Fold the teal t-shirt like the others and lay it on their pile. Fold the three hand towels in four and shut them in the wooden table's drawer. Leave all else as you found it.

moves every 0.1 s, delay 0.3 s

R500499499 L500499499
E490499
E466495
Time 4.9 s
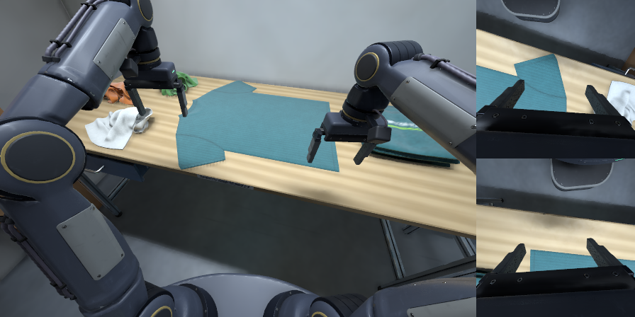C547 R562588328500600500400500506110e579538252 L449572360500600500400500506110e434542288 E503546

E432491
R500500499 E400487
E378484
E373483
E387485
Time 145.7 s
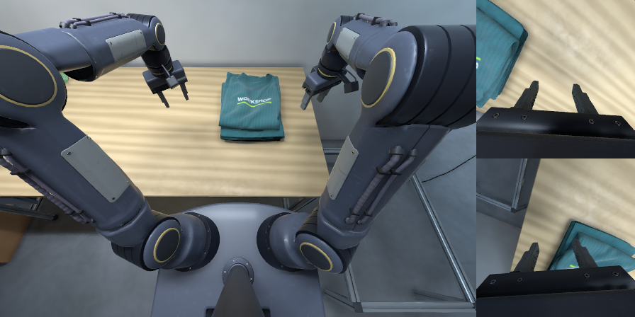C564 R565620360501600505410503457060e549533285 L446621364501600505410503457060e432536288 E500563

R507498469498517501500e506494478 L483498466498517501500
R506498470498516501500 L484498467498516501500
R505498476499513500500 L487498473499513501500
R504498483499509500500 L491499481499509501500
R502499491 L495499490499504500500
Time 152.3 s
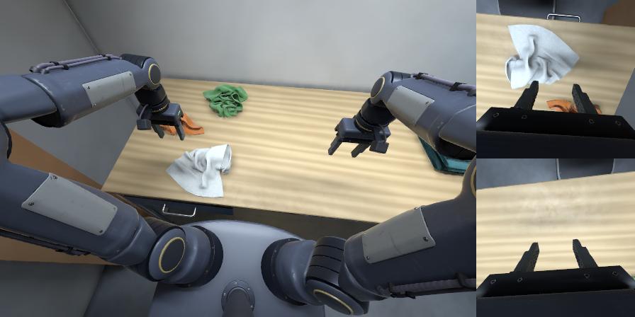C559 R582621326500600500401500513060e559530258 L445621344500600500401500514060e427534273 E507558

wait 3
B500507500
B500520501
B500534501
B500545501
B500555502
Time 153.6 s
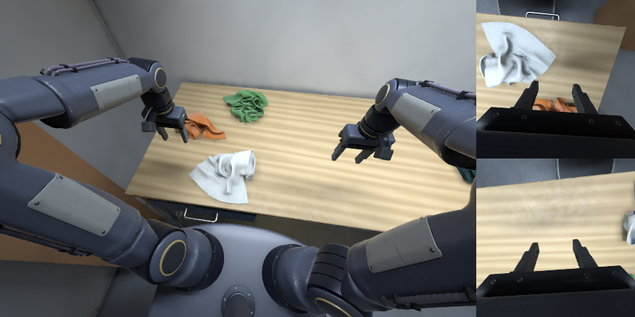C558 R584621323500600500401500516060e560530256 L448621345501600500401500516060e428534275 E509557

B500522501
hold
hold
hold
hold
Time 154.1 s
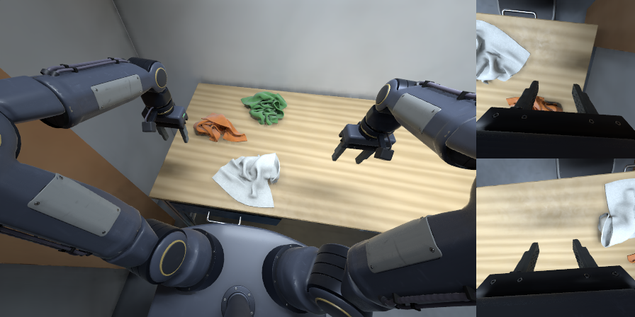C558 R585621323501600500401501516060e560530256 L449621345501600500401501516060e428534275 E509557

hold
hold
hold
hold
E490500
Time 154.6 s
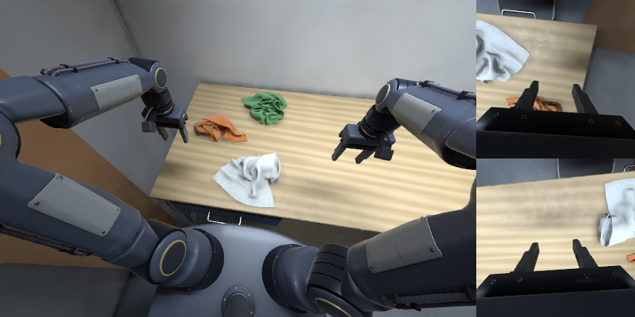C558 R584621323500600500401500516060e560530256 L448621345501600500401500516060e428534275 E509557

E474500
E463500
E468500
hold
hold
hold
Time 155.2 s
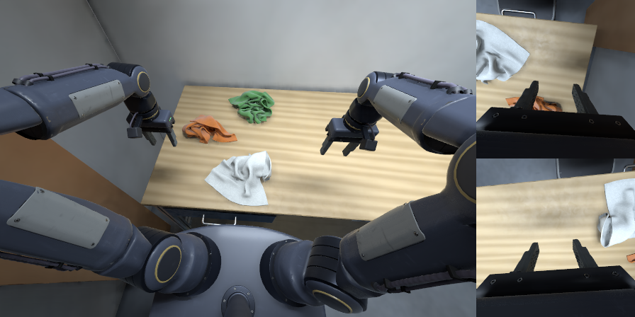C558 R574621331500600500400500506060e557530262 L437621339500600500400500506060e424534267 E503557

hold
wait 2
R497502498500497500480 L502502499500503500480
R494504496500494500500 L504505498500508500500
R490508494501491500500 L506508498501513500500
R487511492501488500500 L508510498501516500500
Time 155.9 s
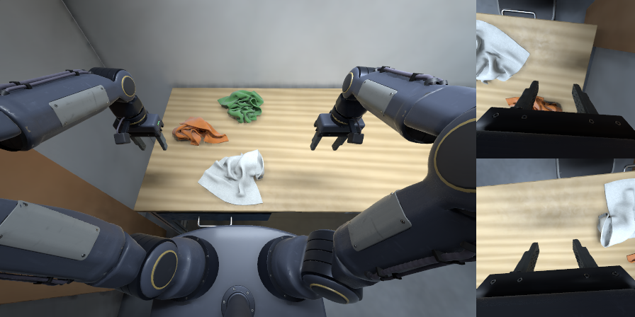C558 R570621335500600500400500501060e556530264 L432621336500600500400500502060e422534264 E500557

R486511491500486500500 L509511497500518501500
R486511492500485499500 L509511498501518501500
R486512492501485499500 L509512497501519500500
R485512491501486500500 L509512497501519500500
R485512491500486500500 L509512497500518500500
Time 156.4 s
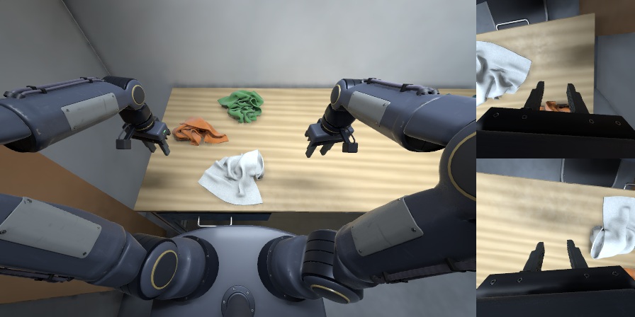C558 R563626331501600501402501480040e557530263 L436627336500600501404500529040e423534265 E500557

R486512492500486500500 L509511498500518500500
R486512492500486500500 L509511498501518500500
R485511491500486500500 L510511497501519500500
R486511492501486500500 L509511497501518501500
R486512492501486500500 L509512498501518501500
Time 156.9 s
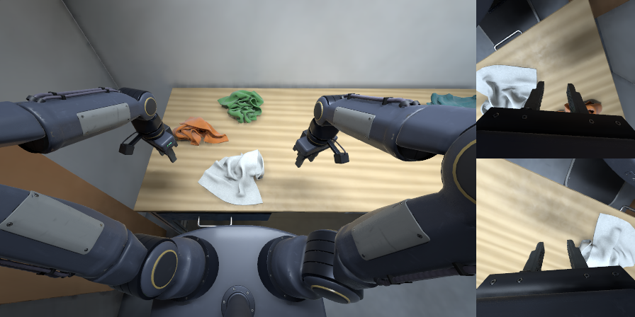C558 R556632328501600502410502457040e558530262 L440633335500600501418499557040e423534269 E500557

R486512492500486500500 L509512498500518500500
R485511492500486500500 L509512498500518500500
R485512492501486500500 L509511498501519500500
R486512492501486500500 L510511497501519500500
R486511491500486500500e490500505 L509512497501518500500
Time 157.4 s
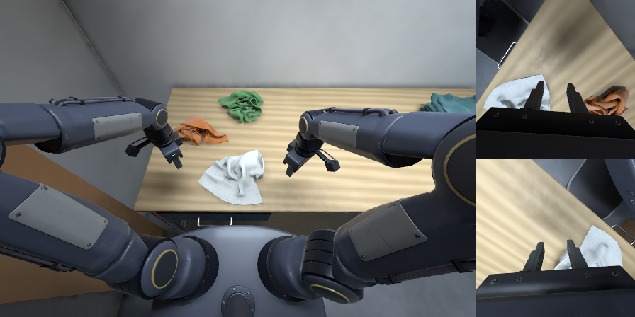C558 R547640324501600502426502433040e556530264 L446640334500600502445498583040e424535273 E500557

R485512491500485500500 L509512498501518500500
R485511492501485500500 L509511497501518500500
R486512492501486500500 L510511497501519501500
R486511492501486500500 L510511498500518501500
R486512492500486500500 L509512498500518500500
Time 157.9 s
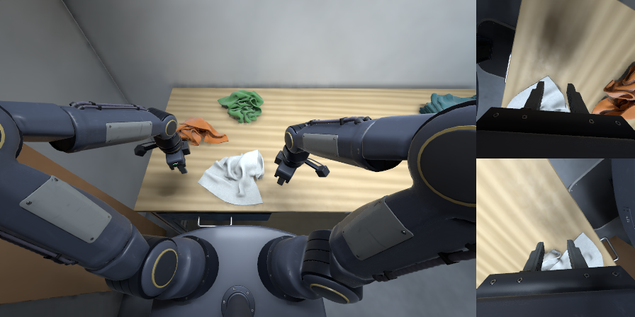C558 R540646320501600503444503417040e552530266 L450646333501600503473497596040e425536277 E500557

R486512492500486500500 L509512498501518500500
R485512492500486500500 L509512497501518500500
R485512491501486500500 L510511497501519500500
R486511492501486500500 L509512497501519500500
R486511492501486500500 L509511497500518500500
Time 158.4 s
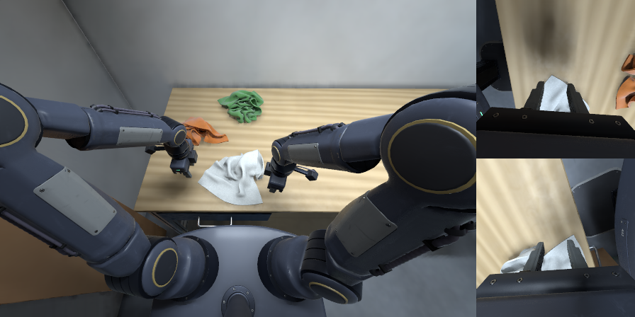C558 R532653316500600504471504404040e547531270 L456653332502600504511496599040e426538283 E500557

R486512492500485500500 L510512498500518501500
R486512492500486500500 L509511498501518501500
R486511492500487500500 L509511498501518500500
R489508493501489500500 L507508498501514500500
R492506495501492500500 L505506498500509500500
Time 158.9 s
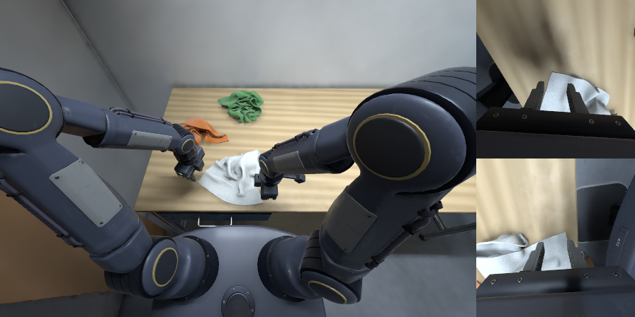C558 R524660312500600505497505400040e541533275 L460660331502600504544496590040e427541290 E500557

R496503497500496500500 L503503498500505500500
hold
hold
hold
hold
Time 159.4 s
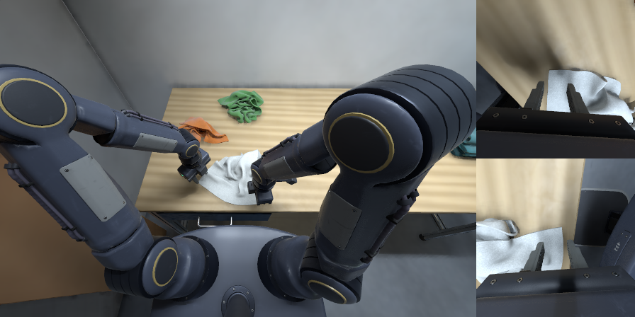C558 R519664310500600505512505401040e537534278 L463664331503600504561495579040e428543295 E500557

hold
R501500500
hold
R500499500
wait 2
R500504499 L501504499
R500510499500499500500 L501509499
R501516499500498500500 L501515500
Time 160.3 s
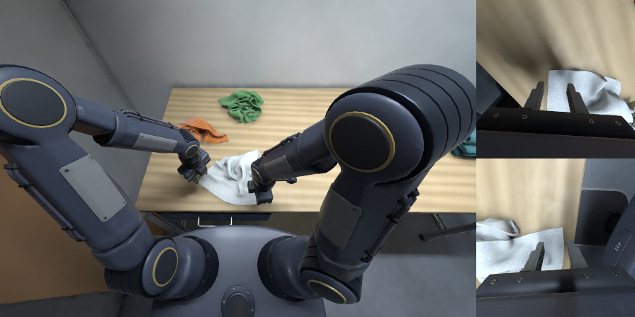C558 R519664310499600505512505401040e537534279 L463664331503600504560495580040e428543295 E500557

R500520498500498500500 L501519500
R500518498 L501517499
R500512499500499500500 L500512499
R500505499 L501505499
R500501499 L501501499
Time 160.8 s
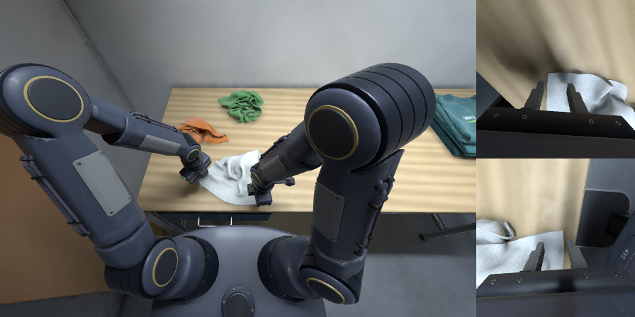C558 R519670310499600505514505401040e532537285 L463670331503600504560495580040e430545300 E500557

hold
hold
hold
R501500499 L500500499
R501501499 L500501499
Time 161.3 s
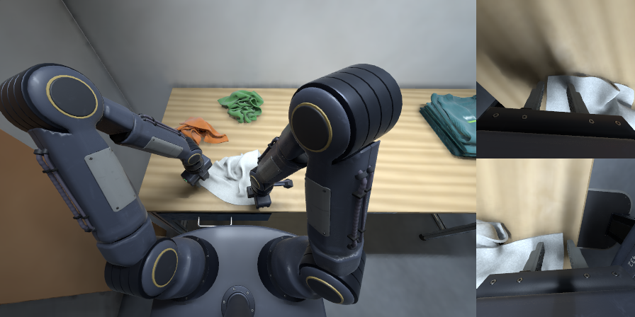C558 R519673310499600505515505401040e530540288 L464673331503600504560495580040e432547303 E500557

R500502499 L500502499
R500502499 L501502500
R500502500 L501502500
R501502499 L500502499
R501502499 L500502499
R500501499500500500493 L500502499501500500493
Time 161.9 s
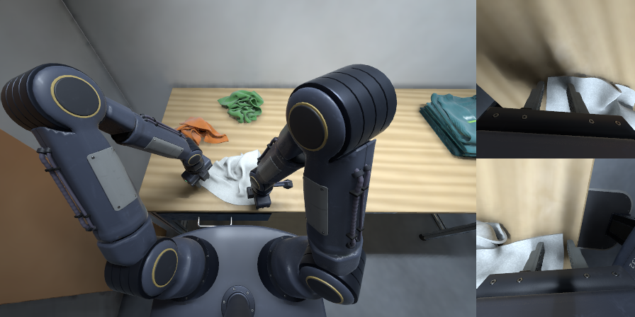C558 R519674310499600505515505401040e529540289 L464674331503600504560495580040e433547304 E500557

hold
R500500499
hold
R501501500501500500492 L501500499500500500492
R500502501 L502501500
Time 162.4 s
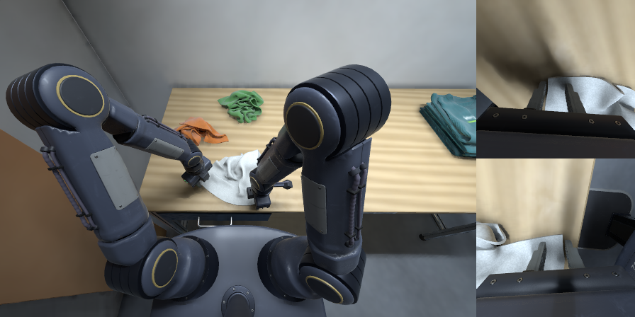C558 R519675310499600505515505401033e529541290 L463675331503600505560494579034e433548304 E500557

R500501502501500500494 L502502502501500499494
R500501503501500501500 L503502503
R500501503501500501494 L502501502501500499494
R500501504501500500500 L503501503501500499500
R500501503502500500493 L502501502501500499493
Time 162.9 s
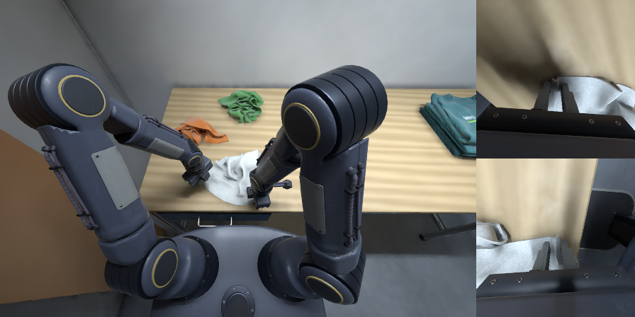C558 R519676311499600506515507401019e528541290 L464676332504600506560493579019e434548305 E500557

R499501504502500500493 L503501503501500499493
R500501503 L502501502
R500501504501500500500 L503501503501500499500
R500501504 L503501503
R499501502501500500490
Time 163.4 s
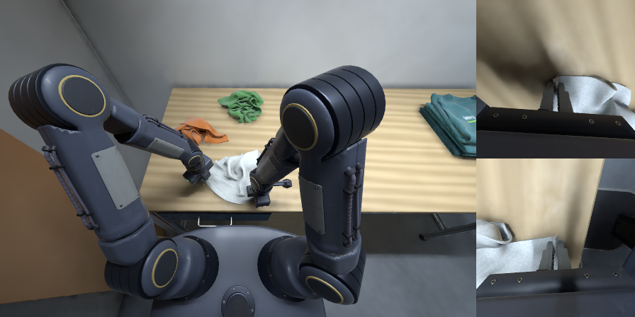C558 R518675313499600509515509402006e528541290 L465676333506600507560491579007e434548305 E500557

L501501500501500500500
R500501500
hold
hold
hold
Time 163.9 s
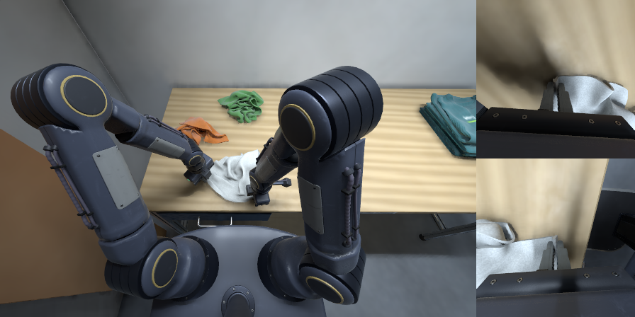C558 R518676314499600510515510402005e527541290 L466676334506599509560489579007e434548305 E500557

hold
R501495502500502501500 L499495500500497500500
R502487504500504501500 L498487500499494501500
R502477507499507500500 L497476500499490502490
R503469509499508500500 L495468499499487502500
R503465510499509500500 L494465499499486502500
R503465511499508500500 L493465500498486502500
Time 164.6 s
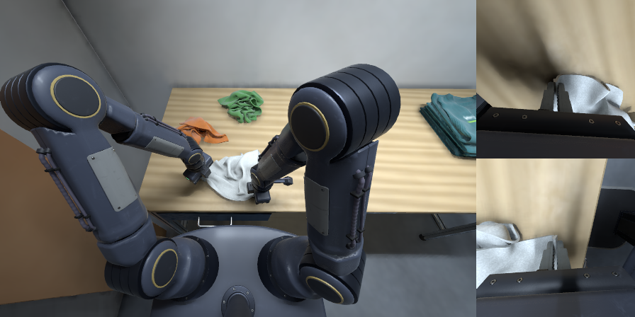C558 R519672315498600509511510401005e530540288 L465672334505600508556491583006e433547303 E500557

R502464512499505500500 L494464501499487501500
R502464513 L494464500500488500500
R501464513 L494464500500489499500
R500463513501500500500 L494463500500489499500
R501463514e512497485 L494463501500489499500
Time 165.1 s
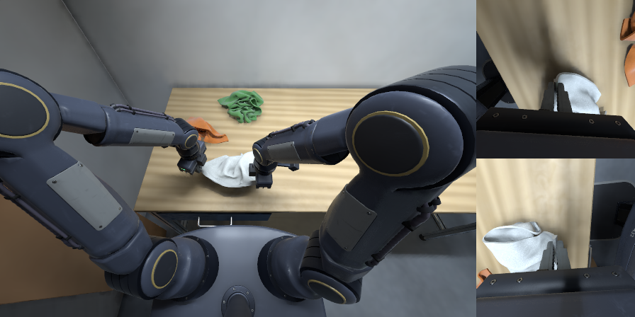C558 R520653322499600507499507400005e542533276 L462653334500600507534493594005e429539288 E500557

R501463514e510498488 L494463501500489499500
R500464513 L494464500500489500500
R501464512501501499500 L495464501501489500500
R501462511 L496462501501491499500
R500462508501500500500 L496462500500493499500
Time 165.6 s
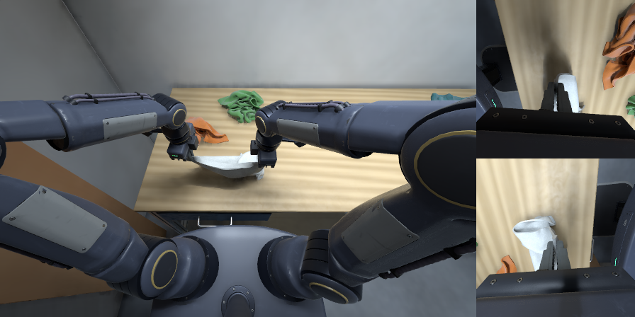C558 R520633329499600508499508400005e551530268 L458633335501600508514492599005e425535273 E500557

R500463506 L497462501500496500500
R500462504501500500500 L499462501501499500500
R500461502 L499461501
R500460501501500500500 L499460501501500501500
R500460501 L499460502
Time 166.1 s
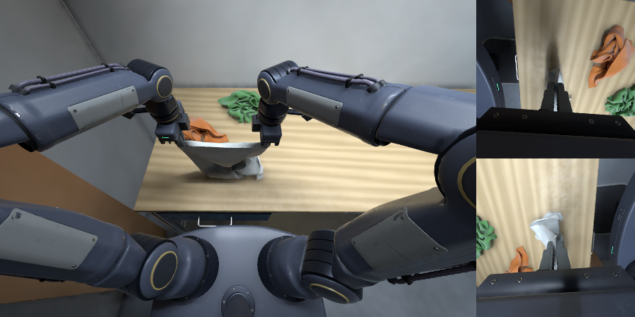C558 R521613335500600510499510400005e556530264 L456613336501600509502491600005e423534264 E500557

R500461501 L499461502501500500500
R500462500501500500500 L499461501
R500461500e497499497 L499460500501499500500
R501460501501501500500 L500461501
R500460501 L499461501
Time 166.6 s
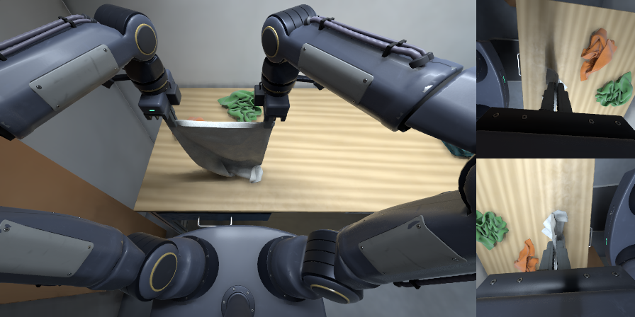C558 R520592336499599511499511401005e560530262 L456592337501599510502490599005e422534260 E500557

R500462501501500499500 L499461501501500500500
R500462501 L499461501
R500460501501500500500 L499460501
R501461501501501500500 L499461501501500501500
R501462501 L499462501
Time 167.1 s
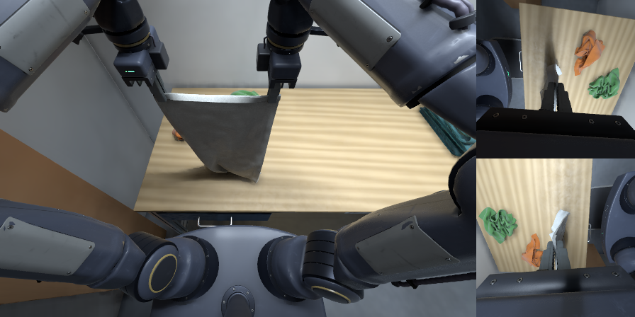C558 R520573336500599512499512401005e557530262 L455573338501599512501488599005e423534262 E500557

R500462500501500500500 L499463501
R500475500 L499476501e514498509
R501487500 L500488500e517496499
R501493499 L501493499e518495495
R501494499e494500500 L500494500e520495495
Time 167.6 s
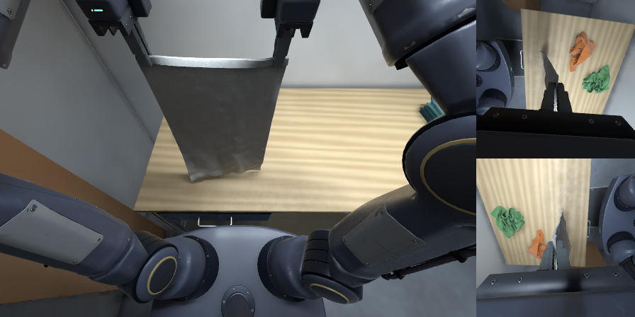C558 R520551337499599514499514401005e551530267 L455551339501599513502487599005e427534270 E500557

R501493499501500500500e493500500 L500493500e524495494
R501494499 L499493499501499500500e520496494
L499495498e510498496
Le502500498
L499500499501500500500
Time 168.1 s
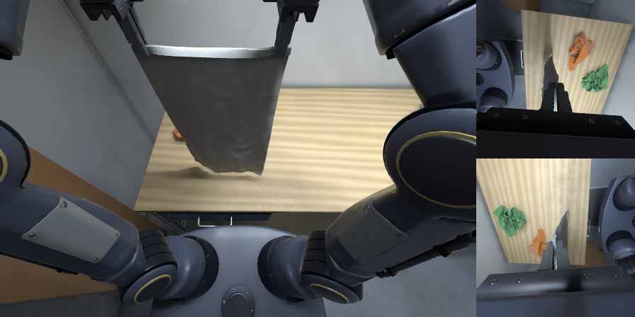C558 R520547338499599514499514401005e547531268 L455547340501599513502487599005e437531268 E500557

hold
hold
hold
E500490
E500474
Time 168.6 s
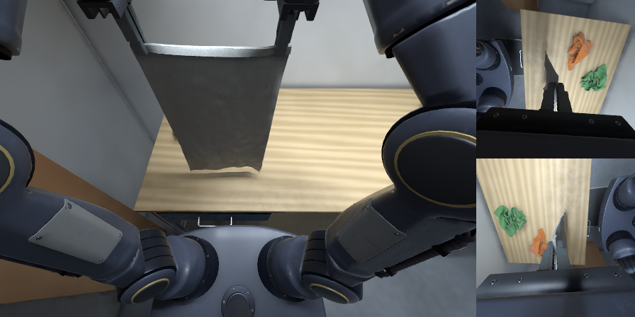C558 R520547338499599514499514401005e547531269 L455547340501599514502486599005e439531267 E500557

E500462
E500468
hold
hold
hold
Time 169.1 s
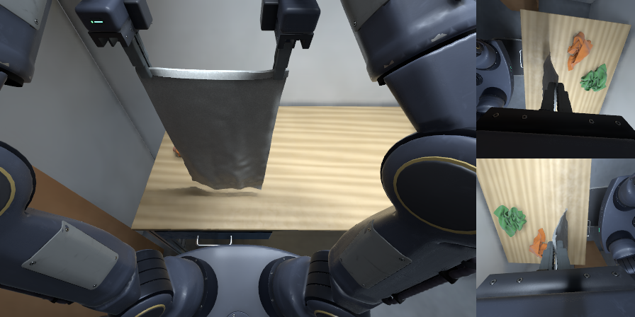C552 R520549336499599514499514401005e547533267 L455549338501599514502486599005e439533266 E500551

hold
hold
hold
hold
hold
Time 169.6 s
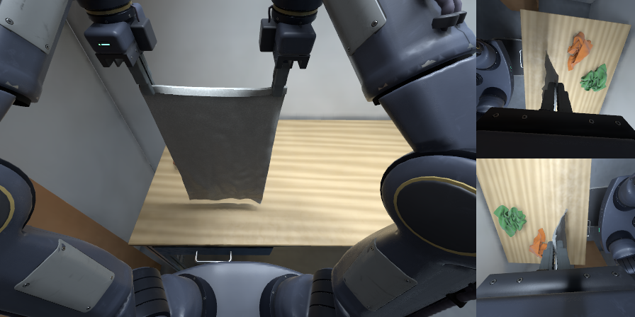C549 R520550336499599514499514401005e547534267 L455550338501599514502486599005e439534265 E500549

hold
hold
hold
hold
hold
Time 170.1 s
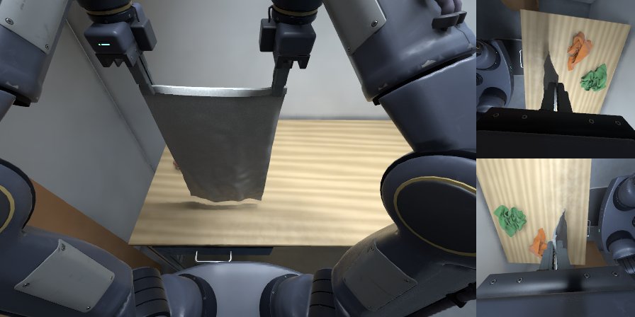C549 R520550336499599514499514401005e547534267 L455550338501599514502486599005e439534265 E500549

hold
hold
hold
hold
hold
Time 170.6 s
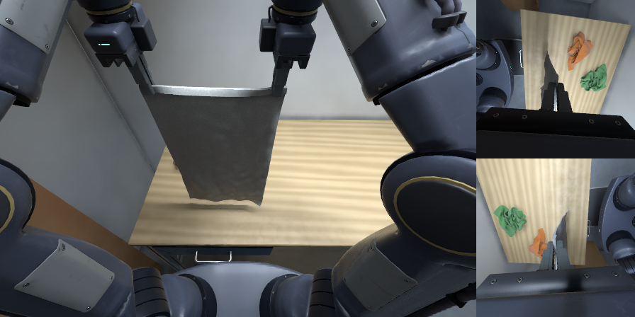C549 R520550336499599514499514401005e547534267 L455550338501599514502486599005e439534265 E500549

hold
hold
hold
hold
hold
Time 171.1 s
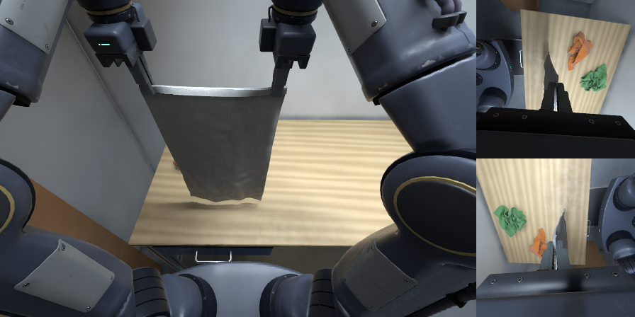C549 R520550336499599514499514401005e547534267 L455550338501599514502486599005e439534265 E500549

hold
hold
hold
hold
hold
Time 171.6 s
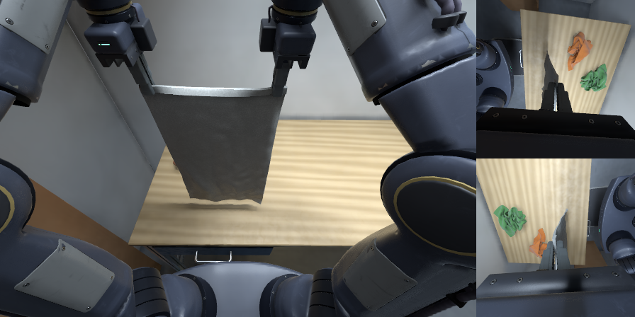C549 R520550336499599514499514401005e547534267 L455550338501599514502486599005e439534265 E500549

hold
hold
hold
hold
hold
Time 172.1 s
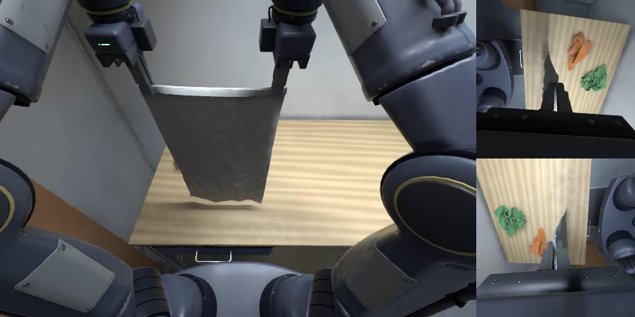C549 R520550336499599514499514401005e547534267 L455550338501599514502486599005e439534265 E500549

hold
hold
hold
L500499499
R501500504502501500500 L501500504501500501500
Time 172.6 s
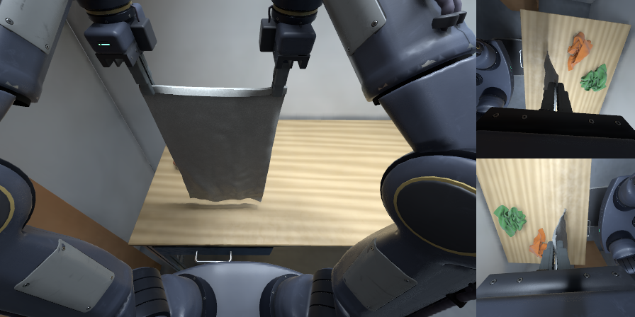C549 R520550336499599514499514401005e547534267 L455550338501599514502486599005e439534265 E500549

R502501511504501499500 L502502510503500501500
R504503519506500499500 L503503517506500500500
R504504524507500500500 L504504522508499500500
R505505526508501500500 L505504525509499500500
R505505527509501500500 L505505527509500500500
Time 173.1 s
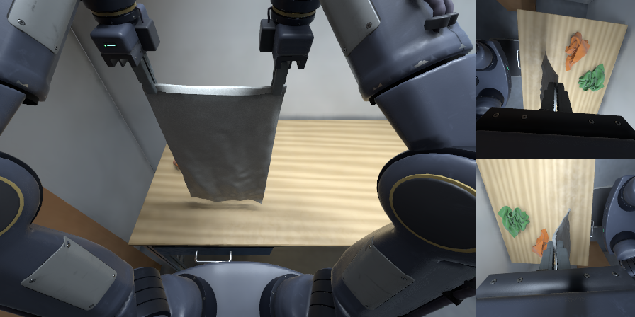C549 R520550339500598518498518402005e546534267 L455550341500599517502483599005e440534266 E500549

R505505527509500500500 L505505527509500500500
R504505527509500499500 L504505525509500501500
R503506527509500499500 L504506525508500501500
R503507525508500500500 L503507525508500500500
R502510522507500500500 L502510522507500500500
